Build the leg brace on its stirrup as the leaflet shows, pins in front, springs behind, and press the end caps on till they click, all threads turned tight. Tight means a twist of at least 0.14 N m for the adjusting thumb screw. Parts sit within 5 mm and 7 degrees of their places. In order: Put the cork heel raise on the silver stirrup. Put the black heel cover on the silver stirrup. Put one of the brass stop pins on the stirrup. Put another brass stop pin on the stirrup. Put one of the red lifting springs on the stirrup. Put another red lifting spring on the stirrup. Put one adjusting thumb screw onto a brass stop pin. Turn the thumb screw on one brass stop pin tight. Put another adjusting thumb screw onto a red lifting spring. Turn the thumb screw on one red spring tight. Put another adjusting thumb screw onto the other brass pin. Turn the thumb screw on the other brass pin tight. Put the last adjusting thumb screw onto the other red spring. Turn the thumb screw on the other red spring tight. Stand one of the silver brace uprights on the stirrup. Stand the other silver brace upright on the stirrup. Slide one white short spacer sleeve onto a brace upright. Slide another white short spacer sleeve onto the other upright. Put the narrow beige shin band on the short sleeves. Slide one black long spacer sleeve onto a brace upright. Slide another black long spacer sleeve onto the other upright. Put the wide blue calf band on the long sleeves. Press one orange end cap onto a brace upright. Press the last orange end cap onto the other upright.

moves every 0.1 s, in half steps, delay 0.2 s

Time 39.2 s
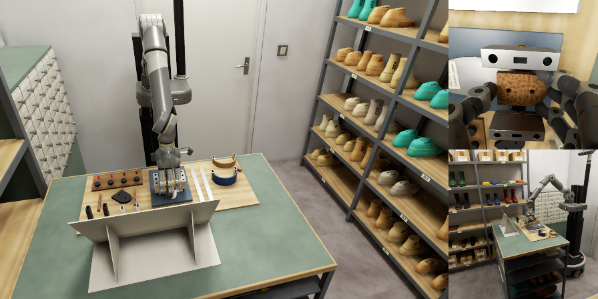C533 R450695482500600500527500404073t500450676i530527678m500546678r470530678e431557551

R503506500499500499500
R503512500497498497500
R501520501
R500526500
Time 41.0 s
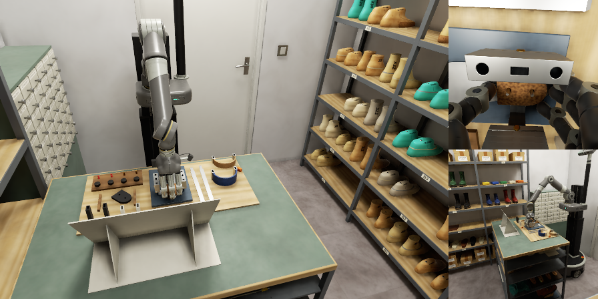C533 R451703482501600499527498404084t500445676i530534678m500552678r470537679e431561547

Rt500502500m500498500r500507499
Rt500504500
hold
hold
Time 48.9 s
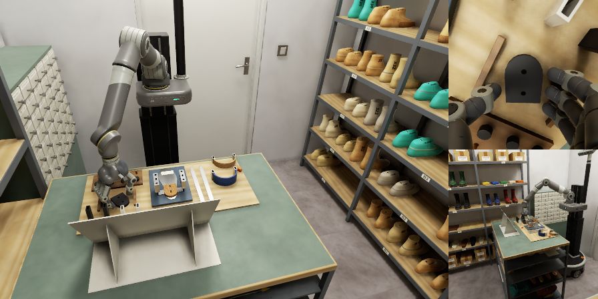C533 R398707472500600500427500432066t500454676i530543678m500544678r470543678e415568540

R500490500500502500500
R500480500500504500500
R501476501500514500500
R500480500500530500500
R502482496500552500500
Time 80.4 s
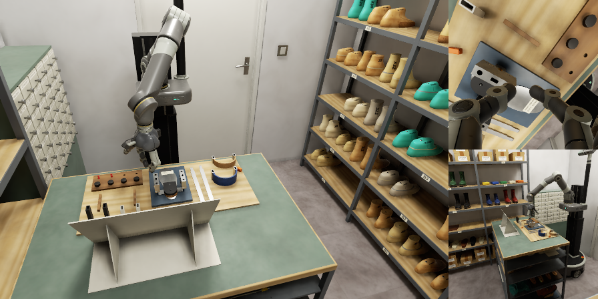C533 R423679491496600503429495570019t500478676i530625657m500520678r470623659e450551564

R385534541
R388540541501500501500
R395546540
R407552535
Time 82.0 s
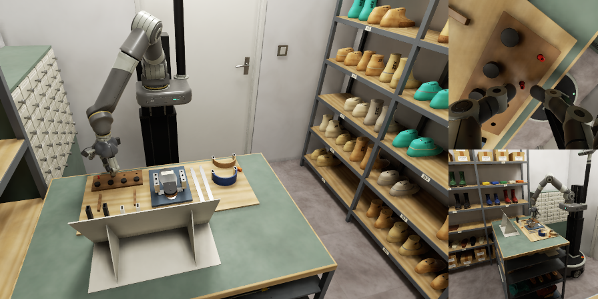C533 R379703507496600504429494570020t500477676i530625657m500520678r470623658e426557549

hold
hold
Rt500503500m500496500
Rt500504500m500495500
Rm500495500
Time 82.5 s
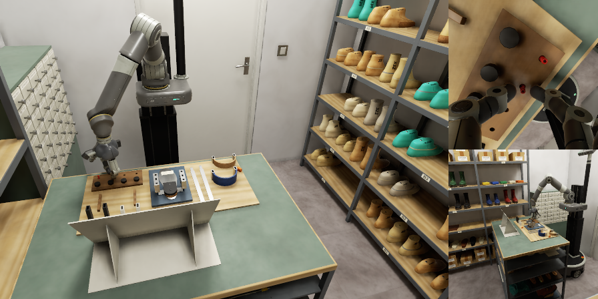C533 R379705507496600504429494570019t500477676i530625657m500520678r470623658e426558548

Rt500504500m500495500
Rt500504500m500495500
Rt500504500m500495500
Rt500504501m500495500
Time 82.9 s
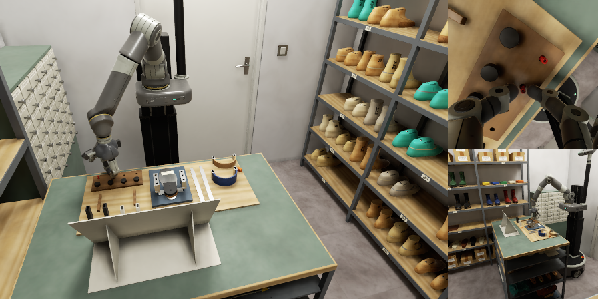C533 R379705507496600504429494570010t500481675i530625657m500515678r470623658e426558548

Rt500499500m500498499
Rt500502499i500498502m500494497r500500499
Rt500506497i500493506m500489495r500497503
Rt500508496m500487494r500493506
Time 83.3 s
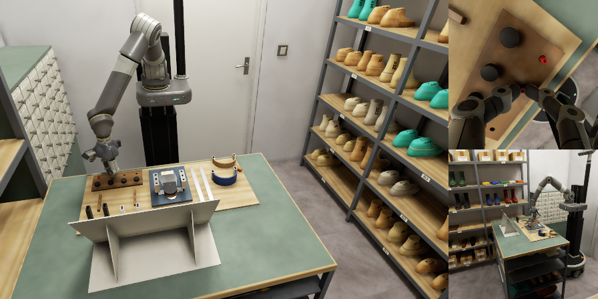C533 R379704507496600504429494570005t500483676i530625657m500512679r470623658e426558548

Rt500508497i500493506r500492506
Rt500508497i500492506r500491507
Ri500492506r500493505
Ri500492506r500493505
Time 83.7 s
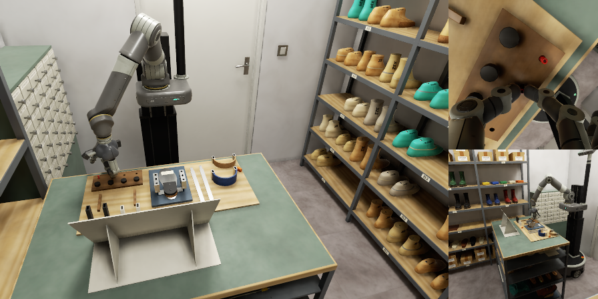C533 R379705507496600504429494570003t500484675i530618663m500510678r470615665e426558548

R500498500i500492505r500496503
R500486500i500492505r500496502
R504472499i500495503m500488495r500499500
R514458495i500495503
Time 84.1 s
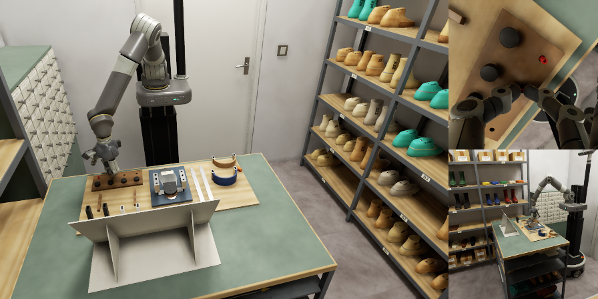C533 R379704507496600504429494570003t500484675i530608670m500510678r470608670e426558548

R532448490
R562444481
R587446474
R602452469
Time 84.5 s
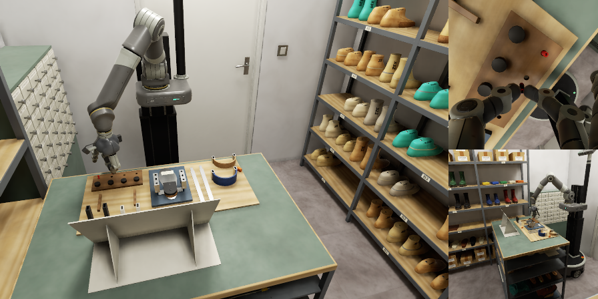C533 R384694505496600504429494571003t500484675i530602673m500510678r470602674e432552555

R607458466
R610464466
R610468466
R610472466
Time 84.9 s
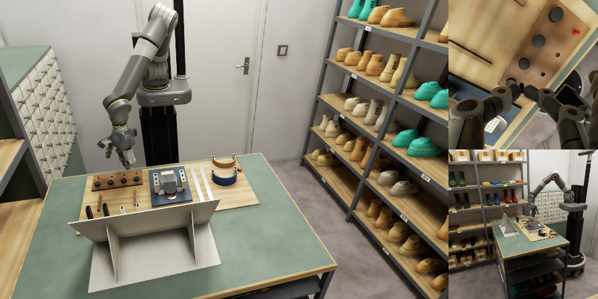C533 R407684498496600504429494571003t500484675i530602674m500510678r470602674e445550563

R610474466
R613476466
R613480466
R613488463
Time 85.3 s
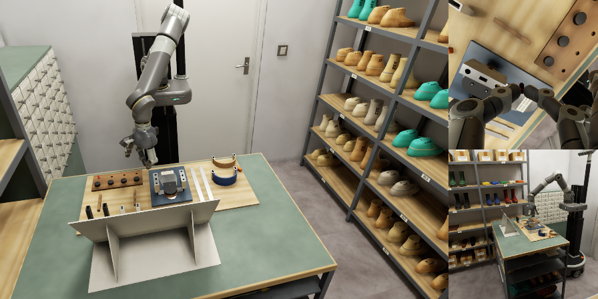C533 R431677491495600504429494571003t500484675i530602674m500510678r470602674e456552567

R609494465
R596506471
R576516479
R544522486
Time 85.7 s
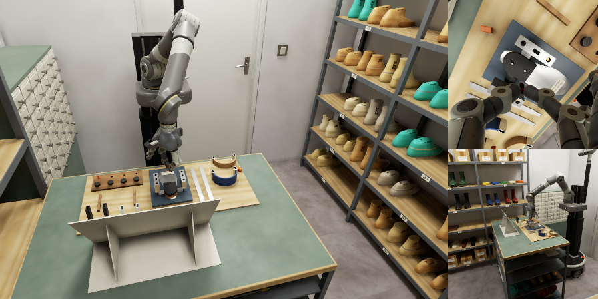C533 R456675483495600504429493570003t500484675i530602674m500510678r470602674e465559567

R520524492
R506514497
hold
R500500500
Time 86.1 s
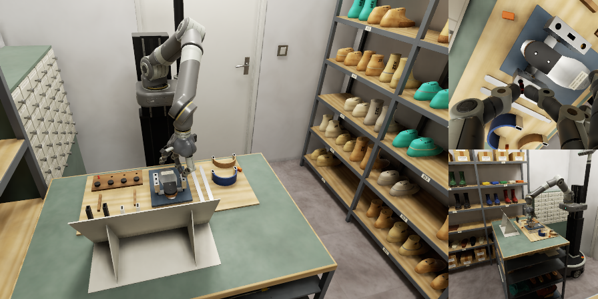C533 R465680481495600505429493571003t500484675i530601674m500510678r470602674e468564565

hold
hold
R499508501
R499516501501498501500
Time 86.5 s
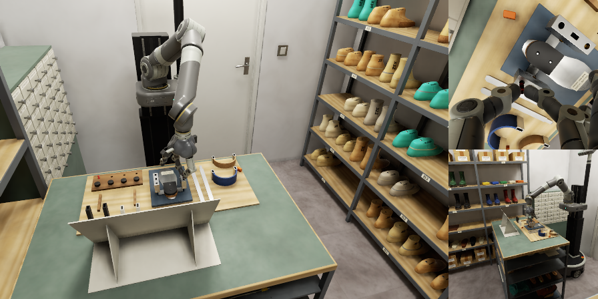C533 R465680481496600504429494570003t500484675i530602674m500510678r470602674e468564565

R499520501
R500518500
R500510500
hold
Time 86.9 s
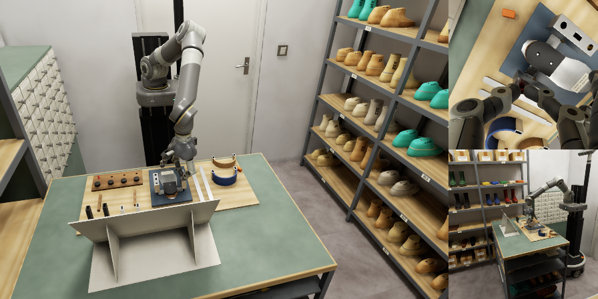C533 R465683481495600505429493570003t500484675i530602674m500510678r470602674e468566563

hold
Rt500504499m500494498r500503498
Rt500499500m500499500r500501500
Rt500498500m500501500
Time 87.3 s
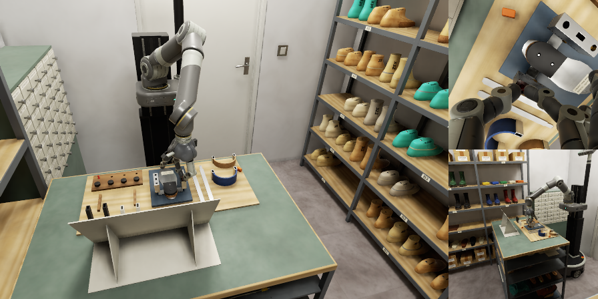C533 R465684481495600505429493570003t500484675i530602674m500511678r470601674e468566563

Rt500497500m500502499
Rt500496500m500504499
Rt500495500i500507496m500507500r500507496
Ri500513491r500513491
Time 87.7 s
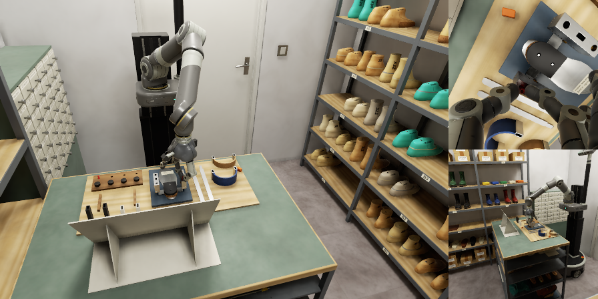C533 R465684481495600505429493570008t500482675i530602674m500513677r470602674e469566563

Rt500499500i500513491r500511492
Ri500512491r500510493
Ri500512491m500501500r500512491
Rt500500501i500510492r500510491
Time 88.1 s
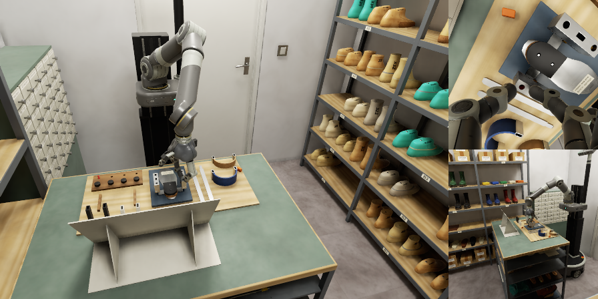C533 R465684481495600505429493570017t500478675i530614665m500519678r470614666e469566563

Rr500507494
Rr500505496
R497492500i500503497
R494480503
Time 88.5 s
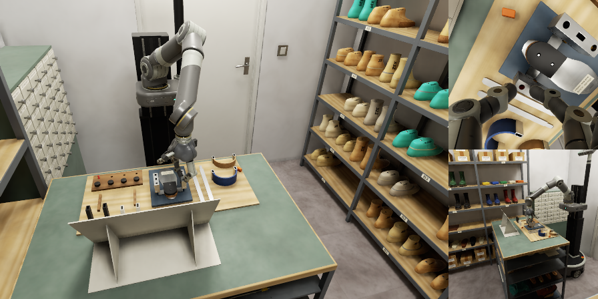C533 R465684481495600505429493570018t500478676i530622659m500519678r470622660e469566563

R479470506
R456468511
R426476517
R397486521
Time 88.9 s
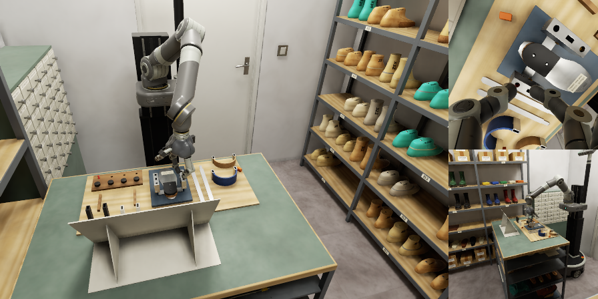C533 R460679482495600505429493570018t500478676i530622659m500519678r470623659e466561565

R382496525t500499500m500501500
R379504528
R380510529
R379514528
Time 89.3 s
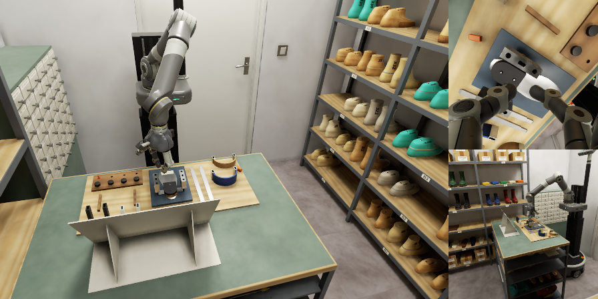C533 R435677488495600504429494570019t500478676i530622659m500520678r470623659e456554565

R379516528
R379518528
R379522528500502500500
R380526526
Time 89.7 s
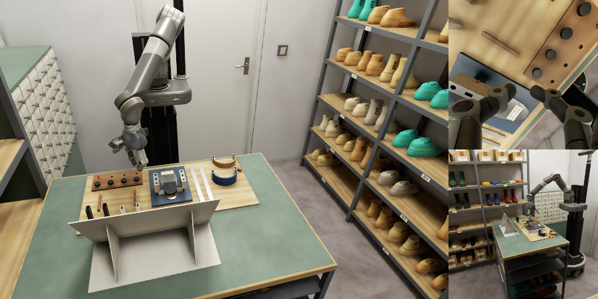C533 R408681494495600505429493570020t500477676i530622659m500520678r470623659e445551561

R381530528
R381534528
R390540525
R404546523
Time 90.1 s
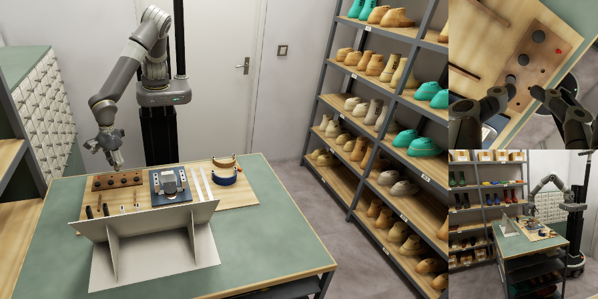C533 R382688500496600505429494570020t500477676i530622659m500520678r470623659e431553554

R429546517
R461538508
R484524504
R497510500
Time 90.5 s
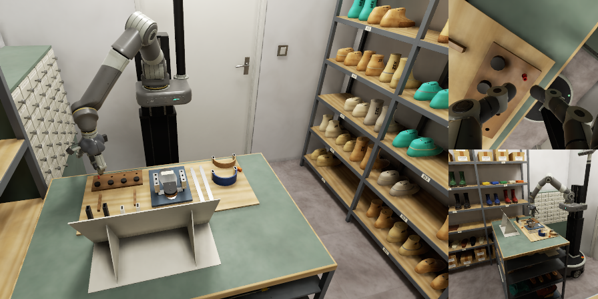C533 R366698504496600505429494570020t500477676i530622659m500520678r470623659e420558547

hold
hold
hold
R501510501
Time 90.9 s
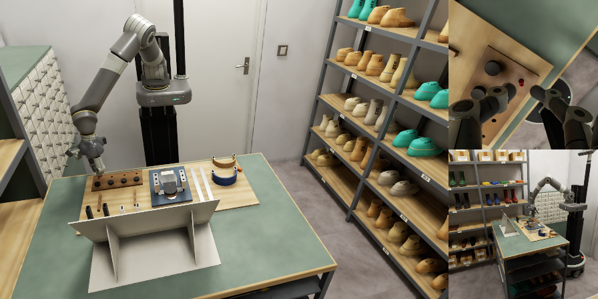C533 R365699504496600505429494570020t500477676i530622659m500520678r470623659e420559546

R501522501
R500528500
R500524500
R500514503
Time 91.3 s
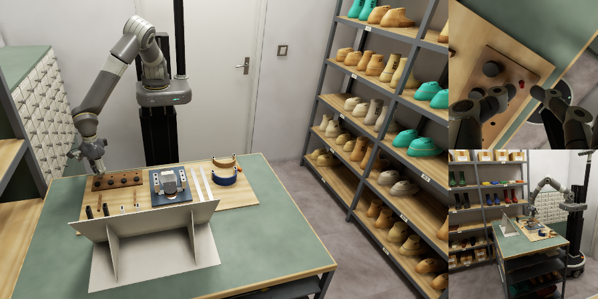C533 R366703504496600505429493570020t500477676i530622659m500520678r470623659e419562545

R500504500
hold
Rt500505500i500502498m500496500
Rm500495500
Rt500505500m500495500
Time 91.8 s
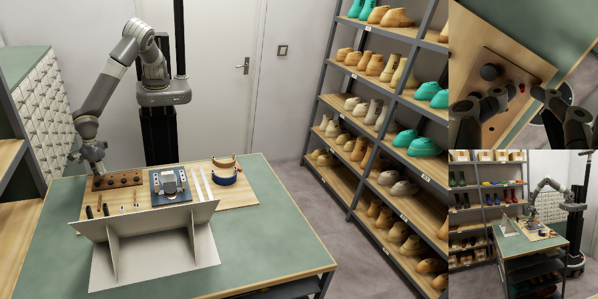C533 R366704504496600505429494570019t500478676i530622659m500520678r470623659e419562544

Rt500505500i500503497m500495500
Rt500505500m500495500
Rt500505500m500495500
Rt500505500m500495500
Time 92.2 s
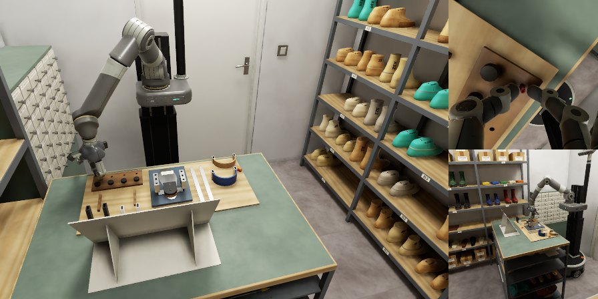C533 R366704504496600504429494570008t500483676i530621660m500515678r470623659e419562544

Rt500502499i500503497m500496498r500501499
Rt500505497i500501499m500491495r500499501
Rt500508496i500496503m500486493r500494505
Ri500493505m500487494r500491507
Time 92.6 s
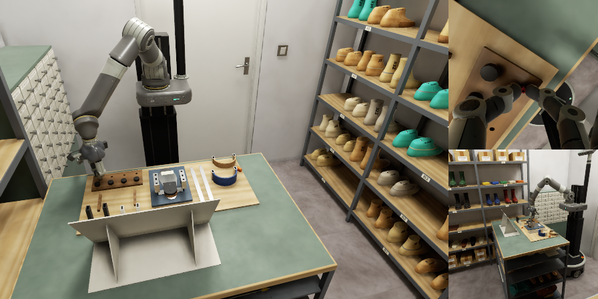C533 R366704504496600504429494570004t500485676i530621661m500513679r470623659e419562544

Ri500493506r500491507
Ri500495503m500488495r500492506
Ri500498501r500492505
Ri500497502r500493505
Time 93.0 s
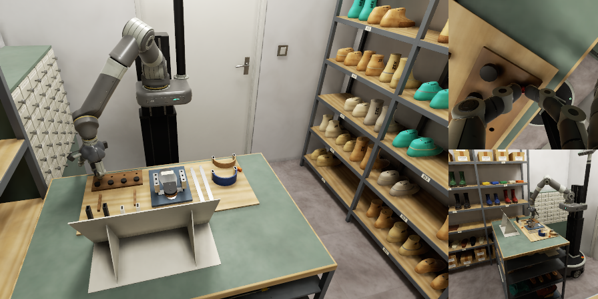C533 R366705504496600505429494570003t500485675i530611669m500512677r470614666e419562544

R500498500t500508497i500493504r500494504
R500488500i500494504r500494503
R504472499i500496502r500498501
R517454495i500497501r500499501e512468525
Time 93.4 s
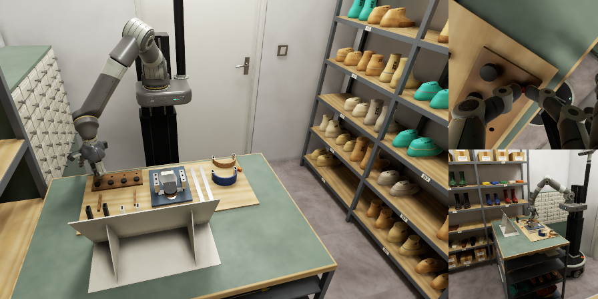C533 R366704504496600505429494570003t500485675i530605672m500512677r470606671e419562545

R534444487i500499501r500496502e523464531
R560440474500498500500i500497501r500498501e545470532
R586442464r500501499
R602448457500500500500i500500499r500500499
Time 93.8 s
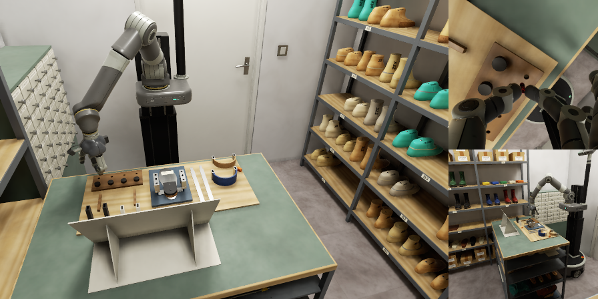C533 R371694502496600504429494570003t500486675i530603673m500512678r470602674e425555551

R606454456i500498501r500498501
R606460456i500496502
R609466453r500495502
R611470452r500497501
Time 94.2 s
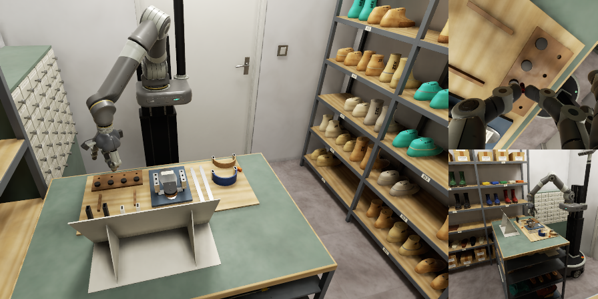C533 R393682492495600504429494570003t500486675i530600674m500512677r470601674e438552557

R611474452
R611480455i500498500r500497501
R609488456
R595502461
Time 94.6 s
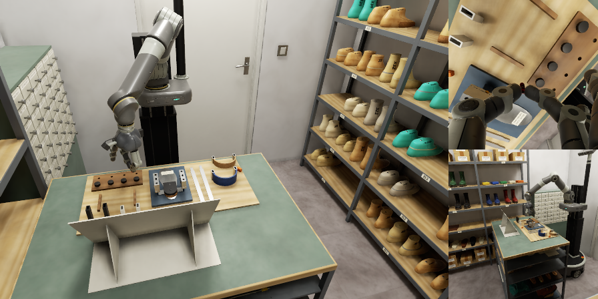C533 R418676482495600504429494570003t500486675i530596676m500512677r470597675e449555559

R573516470
R543522482
R520524489
R507516496
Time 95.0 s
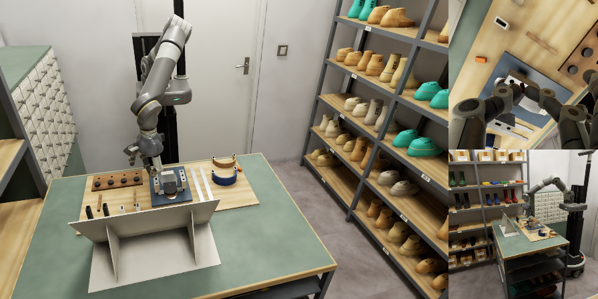C533 R437677474495600504429493570003t500486675i530594676m500512677r470595676e456562557

hold
hold
hold
R499504501501500501500
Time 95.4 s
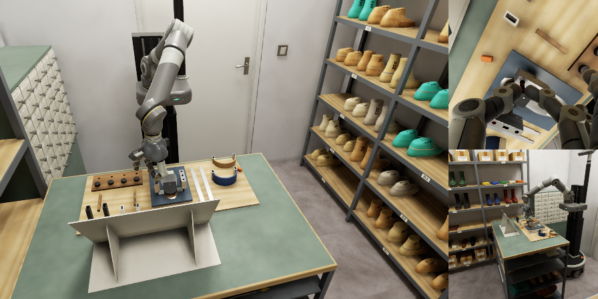C533 R439680473495600504429494570003t500486675i530594676m500512677r470595676e456563556

R499508501506500503500
R500512500
R500514500
R500514500
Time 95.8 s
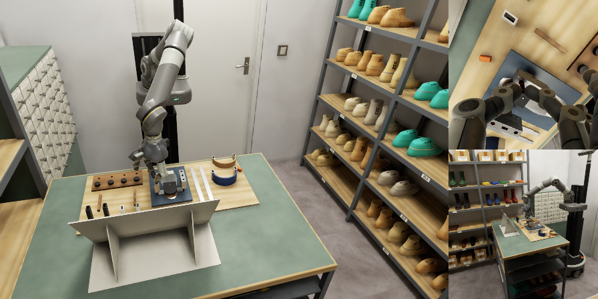C533 R439681474494600506429491570003t500486675i530594676m500512677r470595676e457565555

R500512500
R500508500
hold
hold
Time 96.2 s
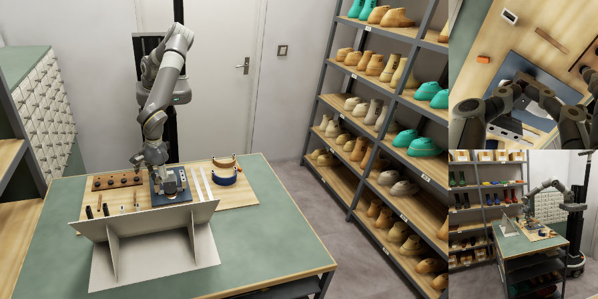C533 R439684474494600507429491570003t500486675i530594676m500512677r470595676e457567554

Rt500504499m500494498
Rt500501500m500499500
Rt500498500m500501500
Rt500497500m500503500
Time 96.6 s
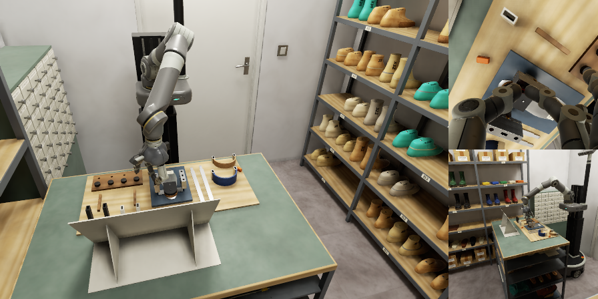C533 R439684474494600506429491570003t500485676i530594676m500512678r470595676e457566554

R500502500t500496499m500503499
Rt500494500i500509496m500505500r500509496
Ri500516492r500517491
Ri500521488r500517491
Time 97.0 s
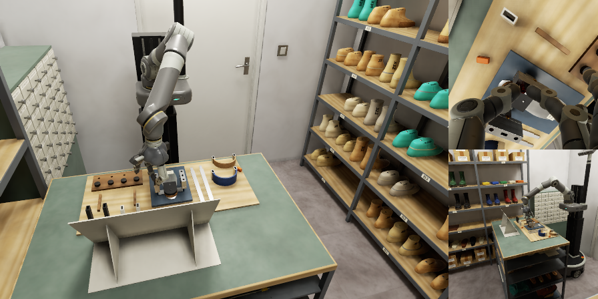C533 R439684474494600506429491570009t500483675i530594676m500515678r470595676e457567554

Ri500519487m500502500r500516489
Ri500514490r500514489
Ri500510492r500512491
hold
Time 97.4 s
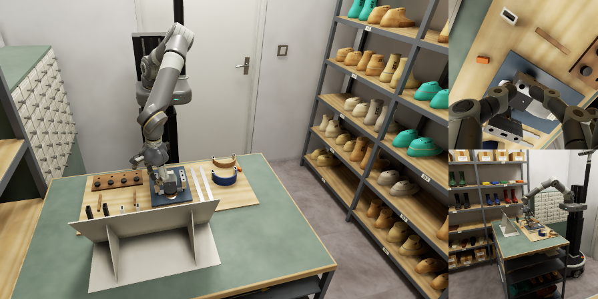C533 R439684474494600506429491570017t500478676i530616663m500519678r470614665e457567554

Ri500503497r500504497
hold
hold
R497490503500498500500
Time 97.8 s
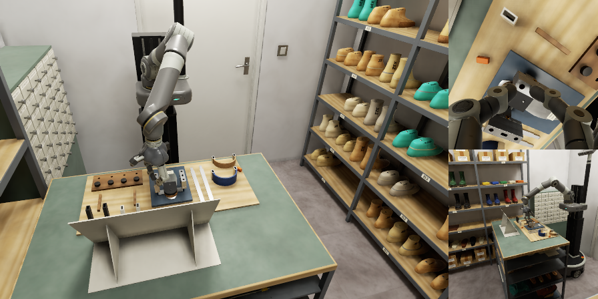C533 R439684474494600506429491570018t500478676i530624657m500519678r470625657e457567554

R491480508500494500500
R476478525500482500500
R460480542499468499500
R451488550497446497500
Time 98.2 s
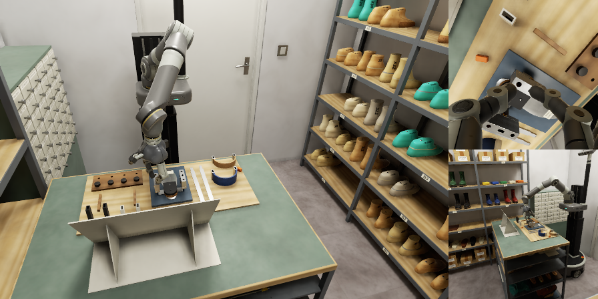C533 R436681476494600506424491565018t500478676i530624657m500519678r470624657e456563556

R448496550499428496500t500496500m500505500
R453504546499414496500t500491500m500509500
R456512541500406494500t500492500m500508500
R459518538502404496500
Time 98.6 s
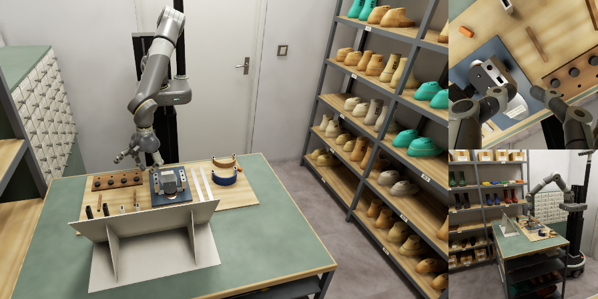C533 R425680487495600501402495518024t500476676i530624657m500523678r470625657e445550562

R460524537502404496500
R462532535502406496500
R460540534503410497500
R462550530503426497500
